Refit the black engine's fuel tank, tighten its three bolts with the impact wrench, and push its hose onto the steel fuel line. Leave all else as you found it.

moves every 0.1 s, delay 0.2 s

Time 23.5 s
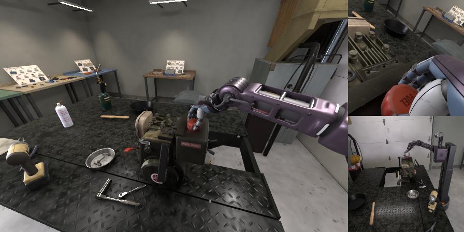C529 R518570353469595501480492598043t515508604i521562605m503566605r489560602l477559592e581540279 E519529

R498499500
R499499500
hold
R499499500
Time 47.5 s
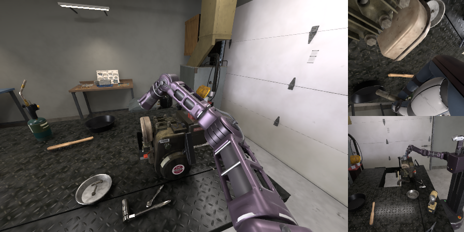C526 R465557396452523585448570452000t514531605i514547606m505537557r492535551l482534546e536558329 E468526

R526497504488512512500
R526496503488512512500
R526496502487512513500
R526496501487511513500
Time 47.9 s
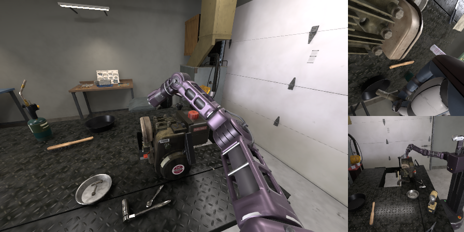C526 R476556398462531587430552451000t514531605i514547606m505537557r492535551l482534546e543560328 E468526

R527496501488511513500
R527496500488511513500
R527495500488511514500
R524495499489510513500
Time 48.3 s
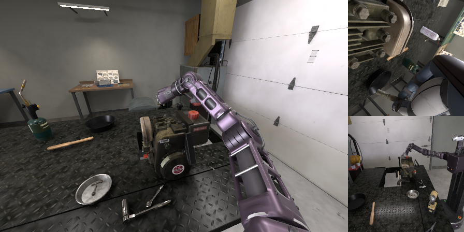C526 R486555399469540586416530456000t514531605i514547606m505537557r492535551l482534546e550561327 E468526

R516497499493506508500
hold
hold
R499499498500500500500
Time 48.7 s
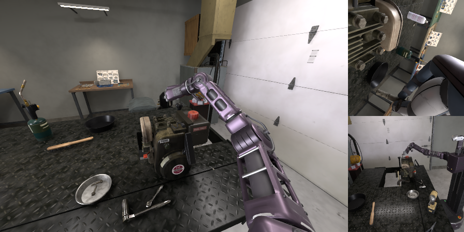C526 R494554400472546584408512463000t514531605i514547606m505537557r492535551l482534546e556562325 E468526

R499499498t499505498
hold
R506500499498503503500
R515502501493506508500
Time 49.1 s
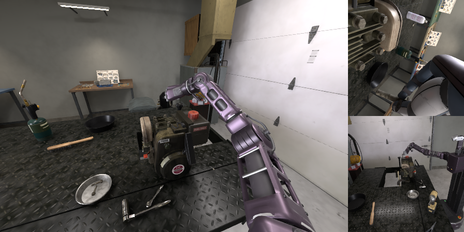C526 R494554400472547584408512463000t513531605i514546606m505537557r492535551l482534546e556563325 E468526

R517511502492507509500
R510524504495504506500
R502530504498502502500
R498528503
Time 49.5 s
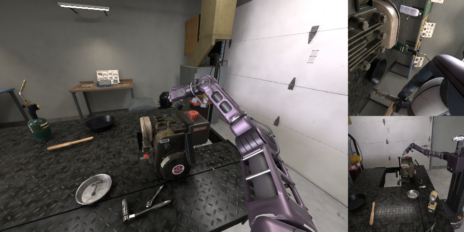C526 R499557401473550582405501468000t513531604i514546606m505537557r492535551l482534546e559564324 E468526

R498519501
hold
hold
hold
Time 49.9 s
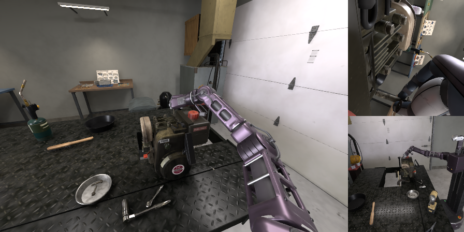C526 R499567402474551582405500469000t513531604i514546606m505537557r492535551l482534546e562569323 E468526

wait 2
R498500499
R497502499
hold
R499502499
hold
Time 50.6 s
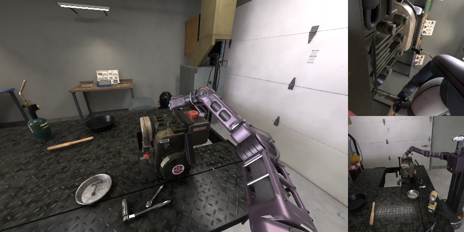C526 R498568402474551582405500469000t513531604i514546606m505537557r492535551l482534546e561570323 E468526

hold
hold
R499500497
hold
R500501497
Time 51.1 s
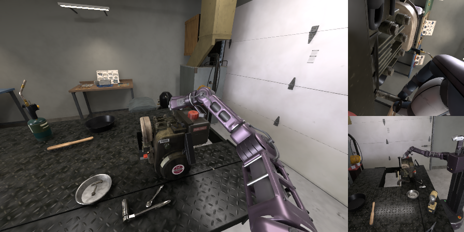C526 R498568402474551582405500469000t513531604i514546606m505537557r492535551l482534546e561570323 E468526

R500501498t501505499
hold
R499501499
hold
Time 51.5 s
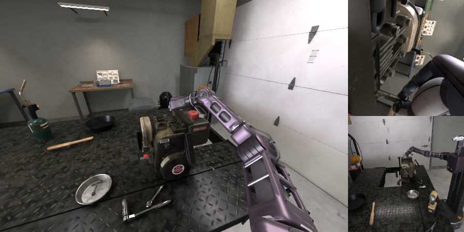C526 R499569402474551582405500469000t513530605i514546606m505537557r492535551l482534546e562570323 E468526

hold
hold
hold
R500500499
